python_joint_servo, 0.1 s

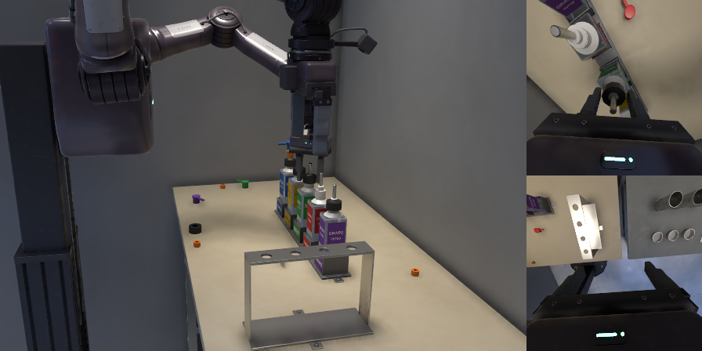R joints 5 136 3 114 -74 44 120, 376 -401 450, 0 0 -100, 0 -100 0, 110. L joints 106 23 -131 78 -59 21 -159, 570 181 192, 0 1 -100, -82 57 0, 47. Torso joints 817. Base. Camera 130 -1174 634, 21 93 -29, 98 -22 1
right.servo_j([0.080, 2.369, 0.048, 1.995, -1.298, 0.772, 2.095])
right.gripper.move(0.110)
left.servo_j([1.850, 0.396, -2.285, 1.362, -1.025, 0.361, -2.770])
left.gripper.move(0.047)
torso.move(0.817)
base.move(0.000, 0.000, 0.000)

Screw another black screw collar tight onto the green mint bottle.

right.servo_j([0.081, 2.369, 0.048, 1.996, -1.298, 0.772, 2.095])
left.servo_j([1.827, 0.406, -2.244, 1.346, -1.062, 0.342, -2.605])
left.gripper.move(0.052)
